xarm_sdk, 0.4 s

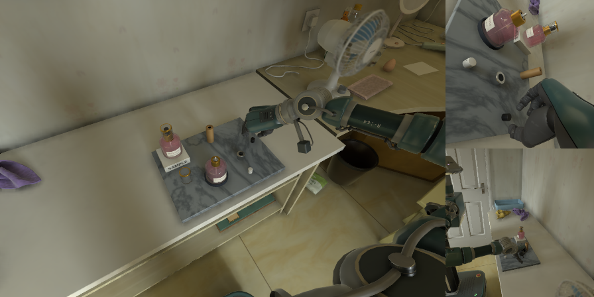R 514 -301 50, 40 -11 -91, 37 93 5, 15, tips 15 26 125, 15 68 126, 6 44 75, -10 40 66, -22 39 60. Camera 123 -34 541, 59 -24 -77, -38 -92 0
arm.set_servo_cartesian([513.8, -301.2, 49.8, 176.8, 24.6, 157.0])
arm.set_gripper_position(135)
arm.move_thumb(14.9, 25.6, 124.5)
arm.move_index(15.0, 67.8, 125.6)
arm.move_middle(6.2, 43.7, 74.6)
arm.move_ring(-10.1, 40.4, 66.3)
arm.move_little(-21.5, 39.4, 59.6)

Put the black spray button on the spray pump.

arm.set_servo_cartesian([513.4, -301.6, 32.7, 177.3, 24.5, 157.2])
arm.set_gripper_position(12)
arm.move_thumb(14.9, 35.2, 124.5)
arm.move_index(16.1, 57.2, 125.7)
arm.move_middle(5.4, 43.7, 74.3)
arm.move_ring(-10.2, 40.4, 66.7)
arm.move_little(-21.1, 39.7, 59.3)
